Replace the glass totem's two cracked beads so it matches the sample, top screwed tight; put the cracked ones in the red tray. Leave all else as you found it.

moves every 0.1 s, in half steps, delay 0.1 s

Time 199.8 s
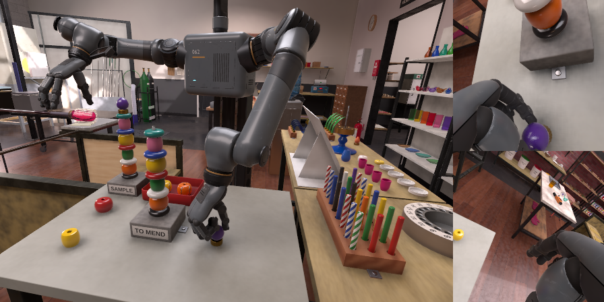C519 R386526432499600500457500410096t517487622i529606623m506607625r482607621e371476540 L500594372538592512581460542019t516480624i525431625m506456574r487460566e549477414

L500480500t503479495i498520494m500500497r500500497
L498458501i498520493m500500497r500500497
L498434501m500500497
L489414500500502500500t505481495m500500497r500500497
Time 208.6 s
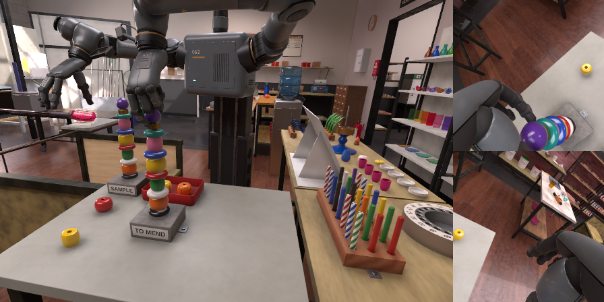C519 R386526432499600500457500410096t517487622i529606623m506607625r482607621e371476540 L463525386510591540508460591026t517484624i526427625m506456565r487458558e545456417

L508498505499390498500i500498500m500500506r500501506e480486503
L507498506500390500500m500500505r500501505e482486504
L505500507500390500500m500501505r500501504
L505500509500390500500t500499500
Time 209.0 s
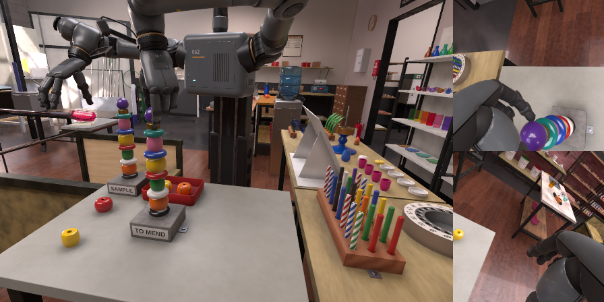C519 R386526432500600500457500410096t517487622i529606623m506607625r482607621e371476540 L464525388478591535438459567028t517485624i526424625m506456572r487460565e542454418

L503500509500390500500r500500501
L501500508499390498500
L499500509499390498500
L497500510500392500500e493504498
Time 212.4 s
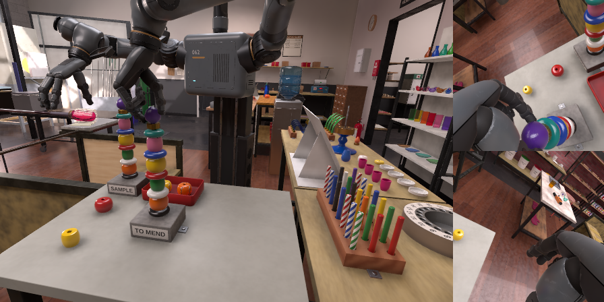C519 R386526432500600500457500410096t517487622i529606623m506607625r482607621e371476540 L461525387541591496591460509017t516478623i526431624m506456572r487460564e540444422

L501500508500580500500m500500497r500500497
L502500510500602500500m500500497r500500497
L503500509502612499500m500500497r500500497
L505500509501614497500
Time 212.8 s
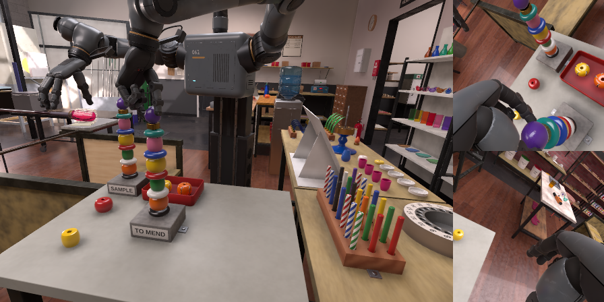C519 R386526432500600500457500410096t517487622i529606623m506607625r482607621e371476540 L461525387530591473579460453017t515477623i526431624m506456568r487460560e542450419

L507500508500614500500t504482496m500500497r500499498
L508500505500614500500e490512495
L510500505500614500500
L511502502500614500500m500499498r500499499
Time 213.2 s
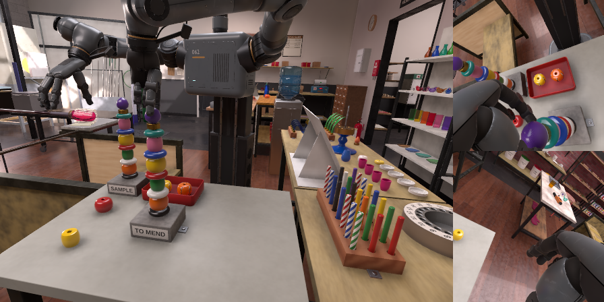C519 R386526432500600500457500410096t517487622i529606623m506607625r482607621e371476540 L461525388500591459517460410017t516477623i526431624m506456565r487459558e540455417

L511502500499612498500
L512500498499612498500
L511500496500614500500r500499499
L509500495500614500500e497492503
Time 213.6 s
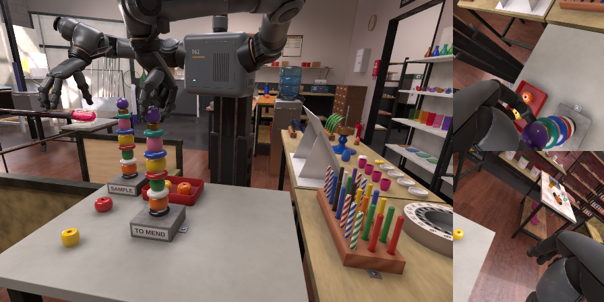C519 R386526432500600500457500410096t517487622i529606623m506607625r482607621e371476540 L462525389469591473444460428017t516477623i526431624m506455564r487458557e539456417

L507500491500612500500e495488504
L507500489500612500500
L505500490500614500500
L502502489500614500500
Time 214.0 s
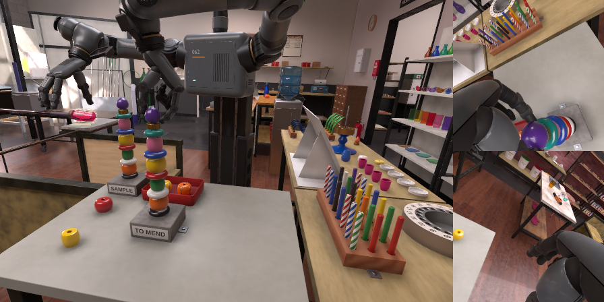C519 R386526432500600500457500410096t517487622i529606623m506607625r482607621e371476540 L463525389459591506409460494017t516477623i526431624m506455564r486457556e538455417

L500502489500612500500
L498500490498612501500
L496500489498614501500e516494503
L493502492500614500500e513496501
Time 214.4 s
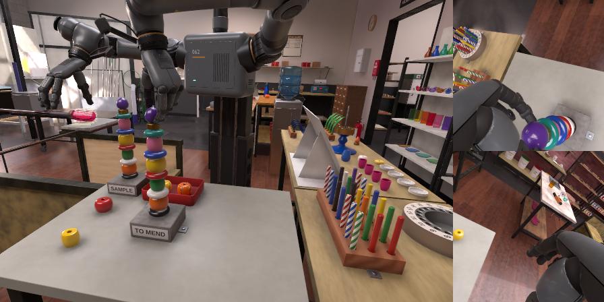C519 R386526432500600500457500410096t517487622i529606623m506607625r482607621e371476540 L464525387477591534435460565018t516477623i526431624m506455564r486457556e541455417

L491502493500612500500e515504499
L492502495500612500500e516508498
L490500497500614500500t504481495
L491502499500610500500
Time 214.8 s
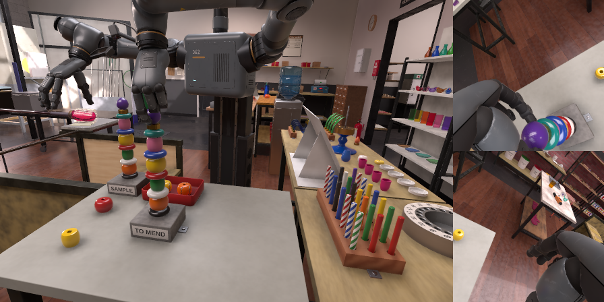C519 R386526432499600500457500410096t517487622i529606623m506607625r482607621e371476540 L463525386510591539505460592018t516477623i526431624m506455564r486457556e544455417

L492502501501592502500
L494500502501568502500
L496500501500538500500
hold
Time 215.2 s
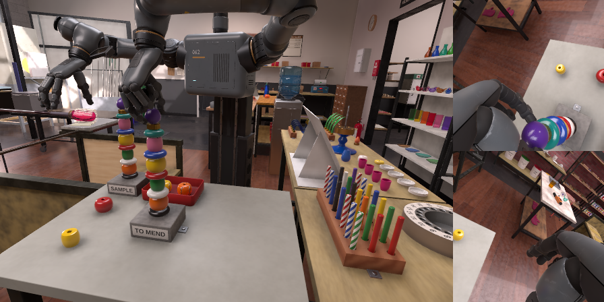C519 R386526432499600500457500410096t517487622i529606623m506607625r482607621e371476540 L463525386531592526557460572018t517477623i526431624m506455564r486457556e546459416

hold
hold
L500502500502496499500t502490498i499509498
L502502499502490499500t501500500i500501500
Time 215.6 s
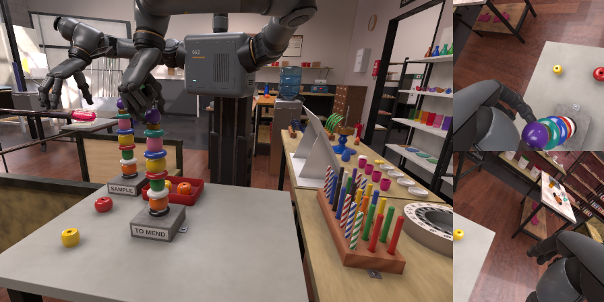C519 R386526432499600500457500410096t517487622i529606623m506607625r482607621e371476540 L463525386531591526559460571018t517477623i526431624m506455564r486457556e546459416

L502500499500480500500t500501500i500499500
L502500499500470500500t500501500i500498500
L504500500500456500500t500501500i500498500
L506500500500442500500t501502500i500497500
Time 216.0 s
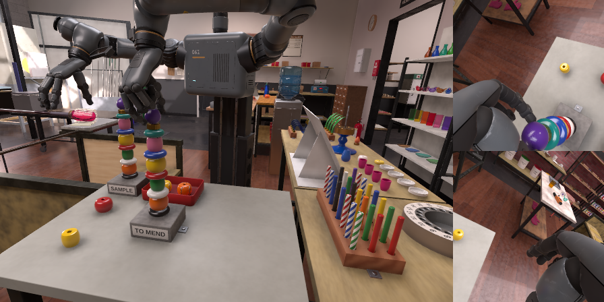C519 R386526432500600500457500410096t517487622i529606623m506607625r482607621e371476540 L463525386526591531545460580021t516480623i526429625m506455564r486457556e546458416

L506500500500420500500t501505500i500496500m500501504r500501504e489482504
L507500502500400500500t501504500m500501507r500501505
L508498504500392500500i500497500m500502507r500501505
L508498505499390498500m500500506r500501506
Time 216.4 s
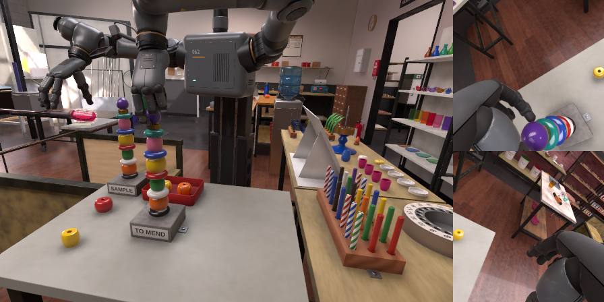C519 R386526432499600500457500410096t517487622i529606623m506607625r482607621e371476540 L463525387502591541489459591026t517484623i526425625m506457569r487458560e544455417

L508500505499390498500m500499505r500501505
L505500509500390500500r500501504e484494502
L503500507500390500500
L503500507500390500500m500500501r500500501
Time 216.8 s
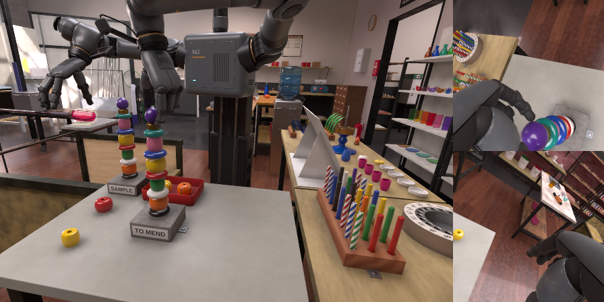C519 R386526432499600500457500410096t517487622i529606623m506607625r482607621e371476540 L464525388471591530426459553028t517484623i526424625m506456574r487460566e541454417

L502500510500392500500
L499500509499392498500
L497500510499390498500e489504500
L495500508500390500500e494502500
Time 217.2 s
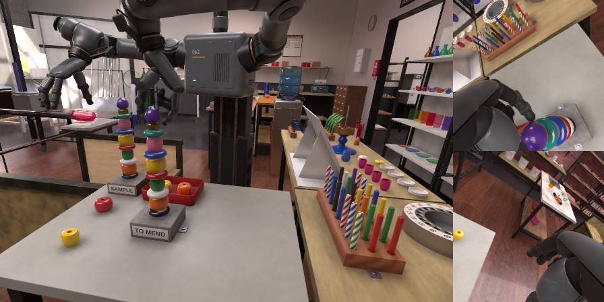C519 R386526432499600500457500410096t517487622i529606623m506607625r482607621e371476540 L463525389459591499410460482028t517484623i526424625m506456575r487460566e539456417

L492500507500390500500e497504499
L491500505500390500500e499504498
L493500503500390500500
L494500500500390500500
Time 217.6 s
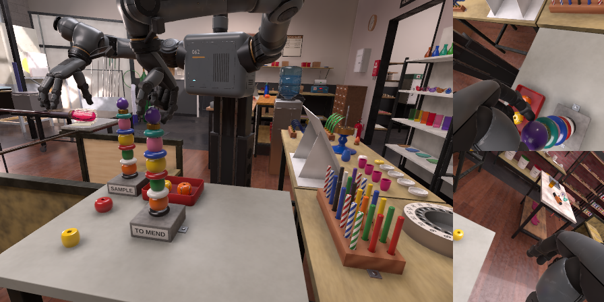C519 R386526432499600500457500410096t517487622i529606623m506607625r482607621e371476540 L462525389473591470452460422028t517484623i526424625m506456575r487460566e538456417

L493500498500390500500
L491500499500390500500
L492498496498390501500
L493498494499392503500e513480506
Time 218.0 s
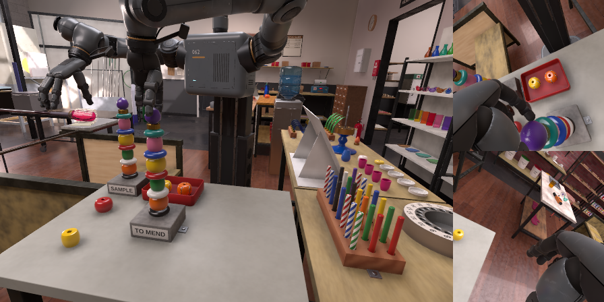C519 R386526432499600500457500410096t517487622i529606623m506607625r482607621e371476540 L461525388504591460525460412028t517484623i526424625m506456575r487460566e539456417

L495498493501392502500e507474508
L497500493500390500500
L497500493500390500500
L499500492501394502500
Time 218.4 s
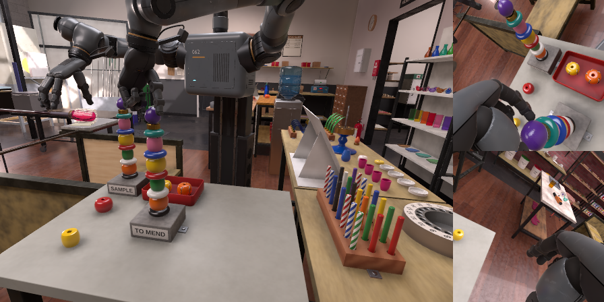C519 R386526432499600500457500410096t517487622i529606623m506607625r482607621e371476540 L461525387533591475581459458028t517484623i526424625m506456575r487460566e541451419

L500498494499412503500
L502498495498434501500
L501498497500462500500
L500500500
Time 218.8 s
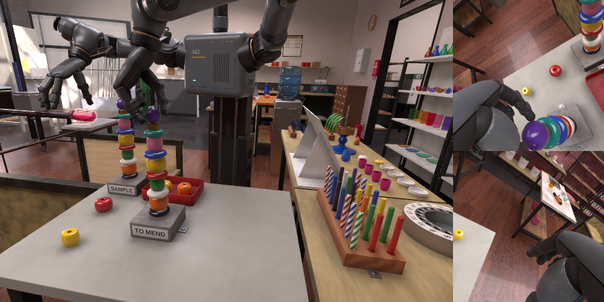C519 R386526432499600500457500410096t517487622i529606623m506607625r482607621e371476540 L462525386541591497591460511028t517484623i526424625m506456575r487460566e541445421

hold
hold
Lt500495500i500504500
hold
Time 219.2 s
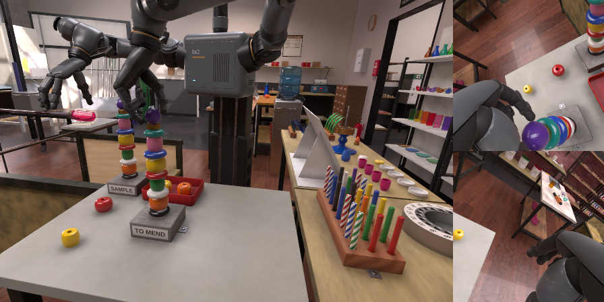C519 R386526432500600500457500410096t517487622i529606623m506607625r482607621e371476540 L461525386541591498591460513028t517484623i526424625m506456575r487460566e541445421

Lt500495500i500504500
Lt500496500i500504500
Lt500496500i500504500
Lt500501500i500504500
Lt500497499
Lt500489498i499510498m500500497r500500498
Lt502481496i499516495r500500497
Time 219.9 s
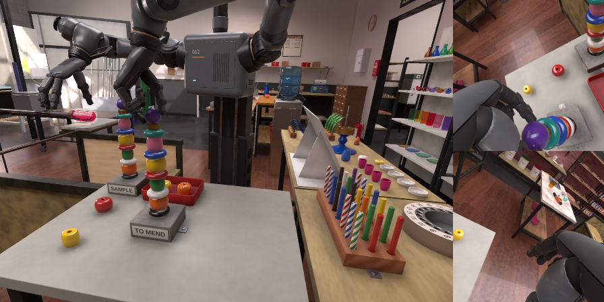C519 R386526432500600500457500410096t517487622i529606623m506607625r482607621e371476540 L461525386541591498591460513020t517480623i526430625m506456575r487460566e541445421

Lt502480496i499517495m500500497
L500500500500514500500t502480495i498519494m500500497r500500497
L499500503500538500500m500500497r500500497
L500500506500568500500m500500497
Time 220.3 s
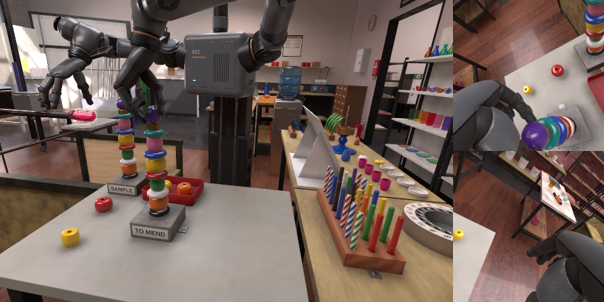C519 R386526432499600500457500410096t517487622i529606623m506607625r482607621e371476540 L461525386540591498591460512017t516478623i526431625m506456572r487460564e541446421

L501500508500594500500m500500497r500500497
L503502507500608500500
L503502509499612498500m500500497r500499497
L505500509499614498500e489520493
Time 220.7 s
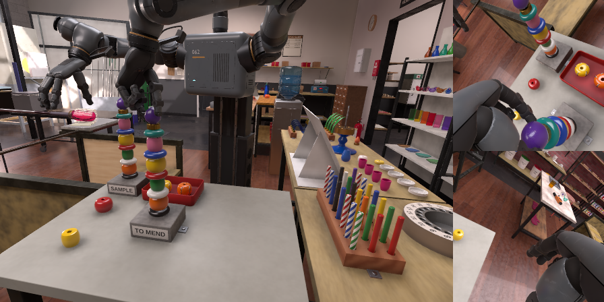C519 R386526432500600500457500410096t517487622i529606623m506607625r482607621e371476540 L461525387530592473579460453017t516477623i526431625m506456568r487460560e542452418

L508502505501614497500t504481495m500500497r500499498e485516495
L508502505502614499500e488514496
L510500503500614500500
L511500500500614500500m500499499r500499499
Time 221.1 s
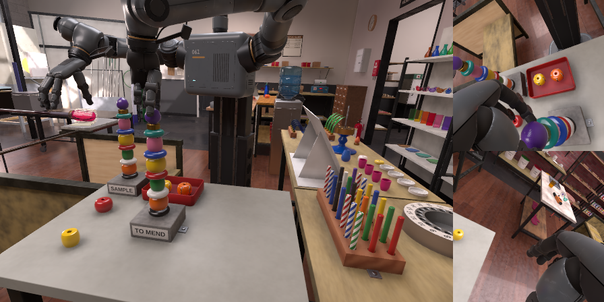C519 R386526432500600500457500410096t517487622i529606623m506607625r482607621e371476540 L461525388500592460517460410017t516477623i526431625m506456564r487458557e540456417

L510502498499612498500
L509502497497612499500
L511500494500614500500
L508500493500614500500e499492503
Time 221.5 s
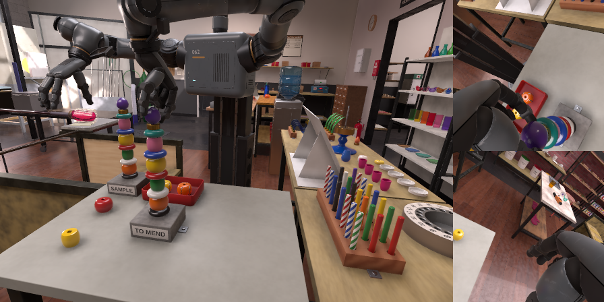C519 R386526432500600500457500410096t517487622i529606623m506607625r482607621e371476540 L462525389469591473444460428017t516477623i526431625m506455564r486457556e538457417

L507502491500612500500e500486504
L505500490500612500500
L502500489500614500500
L500500489500612500500t505480495
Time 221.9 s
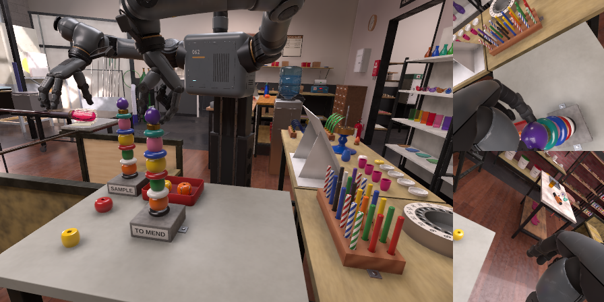C519 R386526432500600500457500410096t517487622i529606623m506607625r482607621e371476540 L463525389460591505409460494018t515477623i525431625m506455563r486457556e538455417

L498500490500612500500
L497502491501614502500
L495502491501614502500
L493500492500612500500e515498501
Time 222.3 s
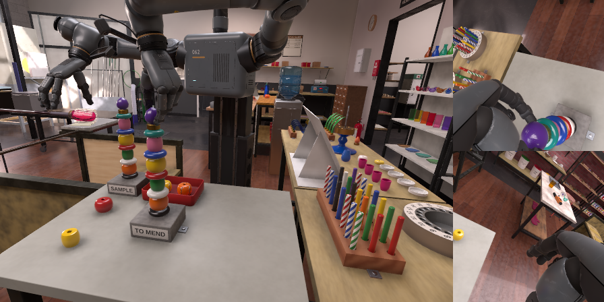C519 R386526432500600500457500410096t517487622i529606623m506607625r482607621e371476540 L464525387477591534435460565018t516478623i525431625m506455563r486457556e541455417

L491502493500612500500e515500501
L490502495501614502500e516508498
L491502499501614502500
L492502501500602500500
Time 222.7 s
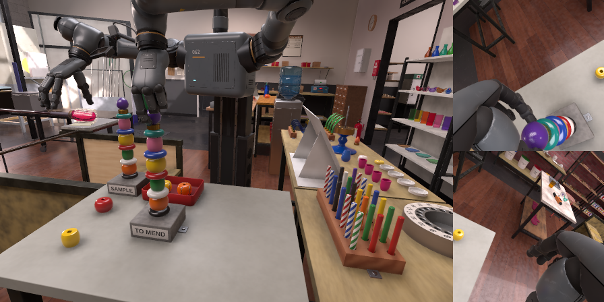C519 R386526432499600500457500410096t517487622i529606623m506607625r482607621e371476540 L463525386510591540506460591018t516478623i525431625m506455563r486457556e544456417

L494502500500580500500
L496502501500552500500
L498502501500524500500
hold
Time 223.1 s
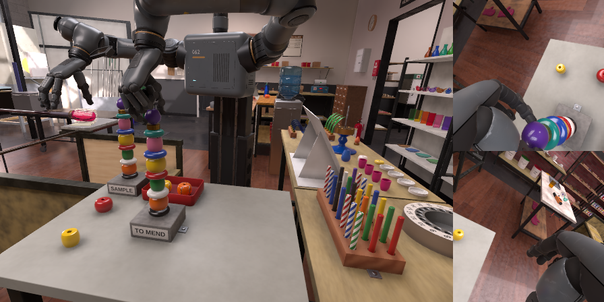C519 R386526432499600500457500410096t517487622i529606623m506607625r482607621e371476540 L463525386530591527554460574018t517478623i525431625m506455563r486457556e546459416

hold
L502500499502494499500t503485497i499514496
L502500499502488499500t501495499i500505499
L502502499500480500500t500501500i500499500
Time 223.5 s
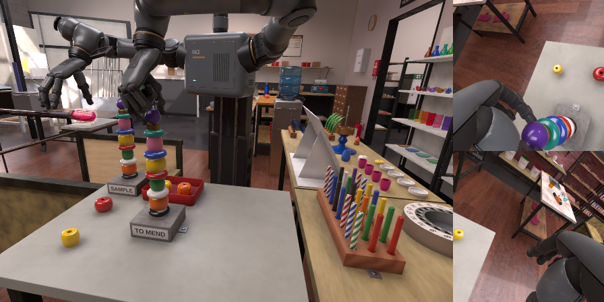C519 R386526432499600500457500410096t517487622i529606623m506607625r482607621e371476540 L462525386531591526558460571018t517478623i526431625m506455563r486457556e546459416

L504500499500470500500t500501500
L504500500500456500500t501501500i500498500
L504500500500442500500t501502500i500498500
L507500502500420500500t501505500i501495500m500500502r500501502e489482504
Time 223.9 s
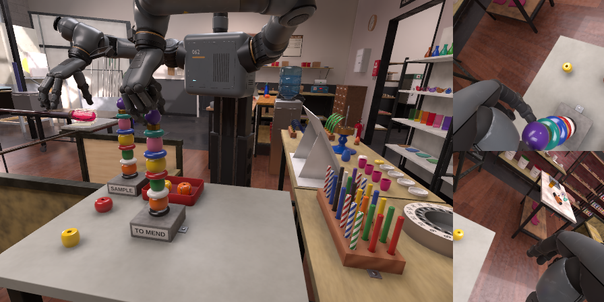C519 R386526432499600500457500410096t517487622i529606623m506607625r482607621e371476540 L463525386524591532541460582021t516480623i526429625m506455563r486457556e546458416

L509500501500400500500i500495500m500501505r500501505
L508498504500392500500t500503500m500502507r500501505
L508498504500390500500m500501507r500501505
L508500505499390498500m500500506r500501505
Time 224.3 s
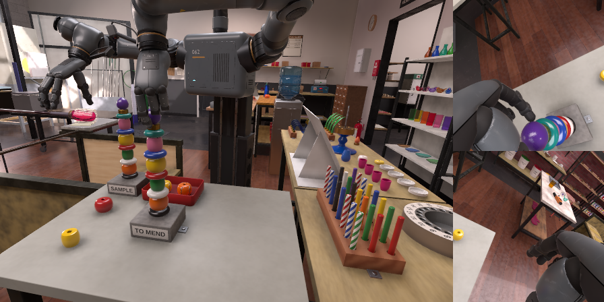C519 R386526432499600500457500410096t517487622i529606623m506607625r482607621e371476540 L464525387498591541479460589028t517484623i526424625m506456568r487459561e544455417

L505500509499392498500r500501505
L503500507500390500500m500500503e484496502
L501500508500390500500t500499500
L500500511500390500500m500500501
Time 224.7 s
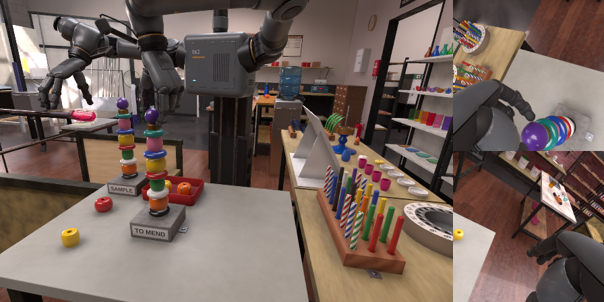C519 R386526432499600500457500410096t517487622i529606623m506607625r482607621e371476540 L464526388469591527420460545028t517485623i526424625m506456574r487460566e540455417

L500500511500390500500
L496500508500392500500
L496500506500390500500
L494500507500390500500e497502499
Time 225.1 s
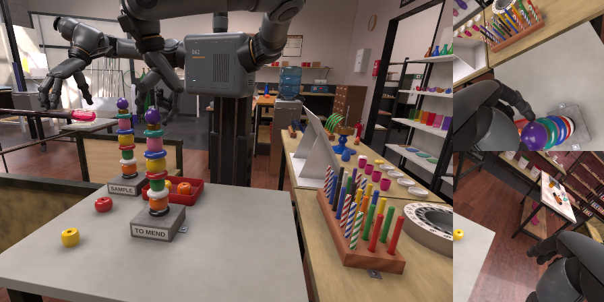C519 R386526432499600500457500410096t517487622i529606623m506607625r482607621e371476540 L463525389459591495413459473027t517484623i526424625m506456575r487460567e538456417

L491500505500390500500e498498501
L491500503500392500500
L493500503500390500500
L493500498500390500500
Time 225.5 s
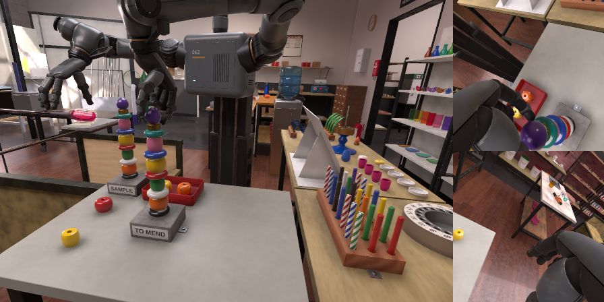C519 R386526432500600500457500410096t517487622i529606623m506607625r482607621e371476540 L462526389476591467461460417027t517484623i526424625m506456575r487460567e538457417

L492500496500390500500
L492498496501392502500
L494498496501392502500e513480506
L495500493500390500500
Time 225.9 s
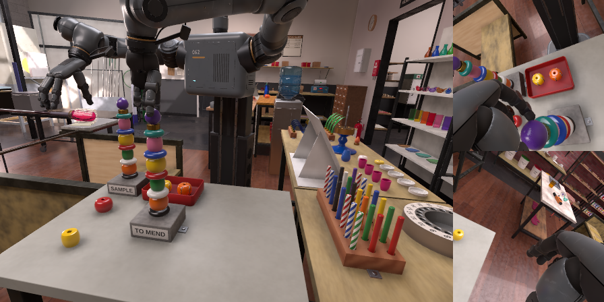C519 R386526432499600500457500410096t517487622i529606623m506607625r482607621e371476540 L461526388508591460534460415027t517484623i526424625m506456575r487460567e540456417

L495500493500390500500
L497500493500390500500
L501498491500394500500
L501498491498412501500
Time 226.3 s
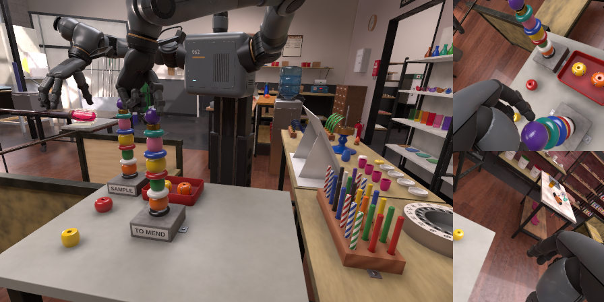C519 R386526432499600500457500410096t517487622i529606623m506607625r482607621e371476540 L461526387535591479585459467027t517484623i526424625m506456575r487460567e541450419

L500498496499434503500
L501500497501464502500
L502500499500488500500
hold
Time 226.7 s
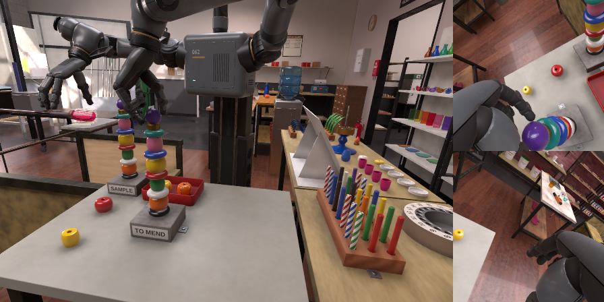C519 R386526432500600500457500410096t517487622i529606623m506607625r482607621e371476540 L461525386540591498591460512027t517484623i526424625m506456575r487460567e541446421

L500500500500500500500
Lt500497500i500502500
Lt500495500i500505500
hold
Lt500496500i500504500
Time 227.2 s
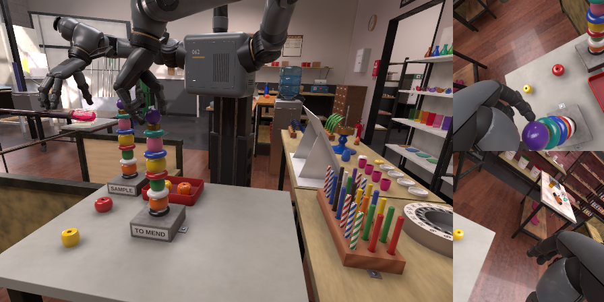C519 R386526432500600500457500410096t517487622i529606623m506607625r482607621e371476540 L461525386541591498591460513024t517482623i526426625m506456575r487460567e541446421

Lt500496500i500504500
Lt500501500i500504500
Lt500498500
Lt501490498i499510497m500500497r500500498
Lt502482496i499516495r500500497
Lt502480495i499517494m500500497
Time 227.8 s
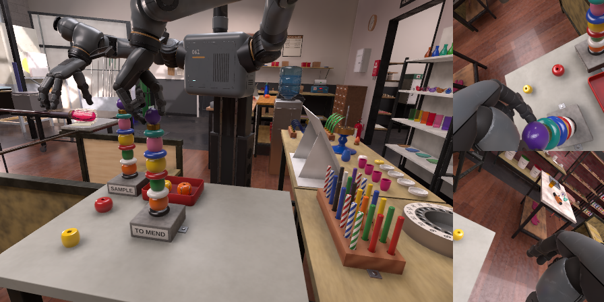C519 R386526432500600500457500410096t517487622i529606623m506607625r482607621e371476540 L461526386541591498591460513019t517479623i526431625m506456574r487460566e541446421

L501498502500504500500t502480495i499518495m500500497r500500497
L499498503500526500500m500500497r500500497
L500500504500554500500m500500497
L501500508500582500500m500500497r500500497
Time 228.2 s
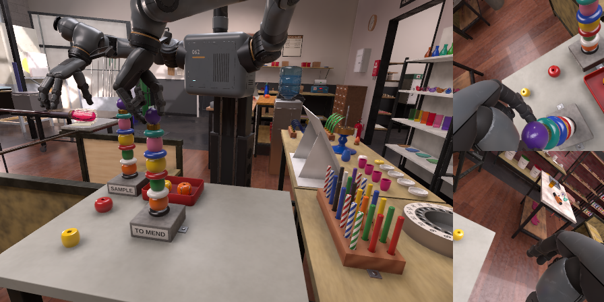C519 R386526432500600500457500410096t517487622i529606623m506607625r482607621e371476540 L461526387540591493592460501017t516478623i526431625m506456570r487460562e541447420

L502500510499602498500e498526490
L503500509499610498500m500500497r500499497e492524490
L505500509500612500500e492524490
L507500508500614500500t504481496m500500497r500499498e491522493
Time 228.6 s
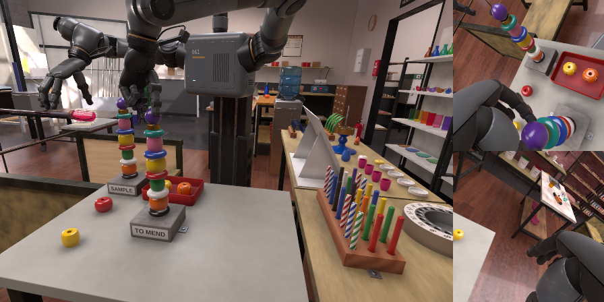C519 R386526432500600500457500410096t517487622i529606623m506607625r482607621e371476540 L461525388524591467568460438017t515477623i526431625m506456566r487459559e542452418

L508500505499614498500e487520494
L510500505499614498500e488514496
L511500502499612498500m500499499r500499499e489506498
L511502500500612500500t503485496i498516495e489506498
